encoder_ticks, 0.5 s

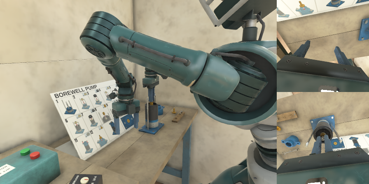R joints 93 39 -86 105 -87 95 62, 445 -148 170, 1 -1 -100, -7 100 -1, 12. L joints 116 22 -128 103 -71 59 45, 439 94 100, 1 -1 -100, -39 -92 0, 82. Torso joints 322. Base. Camera 37 639 410, 52 -83 -22, -85 -52 -3
3105,2494,1067,3241,1056,3133,2750,12,3363,2299,595,3222,1245,2723,2562,82,322,0,0,2048

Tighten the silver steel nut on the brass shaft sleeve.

3109,2496,1056,3243,1054,3124,3458,0,3360,2298,593,3221,1242,2720,2564,82,325,0,0,2048
